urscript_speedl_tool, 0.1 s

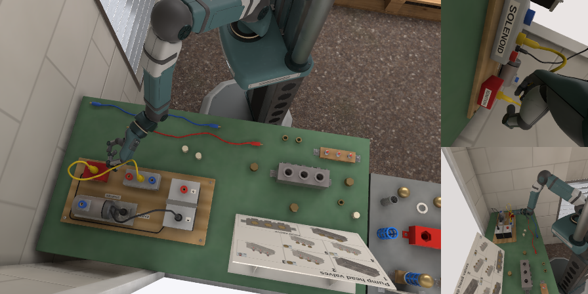R -379 1077 300, -93 35 -10, 8 -8 -99, 15, tips 17 26 107, 17 68 108, 7 44 74. Base. Camera 1174, 1 96 30, 100 -1 0

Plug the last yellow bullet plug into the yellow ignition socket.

speedl(in_tool([0.007, -0.052, -0.077, 0.03, 0.18, 0.07]), a=5)
rq_move(219)
set_thumb([0.000, 0.016, -0.005])
set_index([0.007, -0.019, -0.005])
set_middle([0.000, 0.000, -0.010])
set_base([0.000, 0.000, 0.00])
